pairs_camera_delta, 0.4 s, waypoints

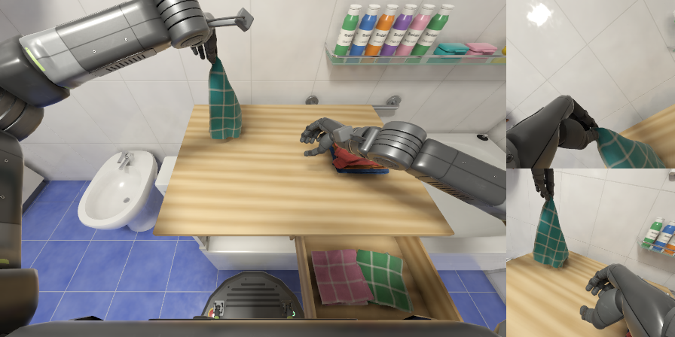R 154 -65 534, -45 38 81, -7 -92 39, 28, tips 15 26 124, 21 68 125, 4 69 125, -13 69 122, -27 71 110. L -110 -308 506, -2 19 98, 7 98 -19, 0, tips 14 -39 125, 21 -51 126, 4 -47 125, -13 -47 122, -28 -49 110. Base. Head 0 50. Camera 1364, 0 -60 -80

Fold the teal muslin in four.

R: position x=+0 y=+0 z=+0 thumb thumb_x=+0 thumb_y=+0 thumb_z=+0 index index_x=+0 index_y=+0 index_z=+0 middle middle_x=+0 middle_y=+0 middle_z=+0 ring ring_x=+0 ring_y=+0 ring_z=+0 little little_x=+0 little_y=+0 little_z=+0 | L: position x=+21 y=+2 z=-52 rotation rx=-2.1 ry=+3.6 rz=+5.6 grip=+1 thumb thumb_x=+2 thumb_y=-15 thumb_z=-5 index index_x=-1 index_y=+10 index_z=-4 middle middle_x=+0 middle_y=+4 middle_z=-2 ring ring_x=+0 ring_y=+0 ring_z=+0 little little_x=+0 little_y=+0 little_z=+0 | base forward=+0 left=+0 turn_left=+0.0
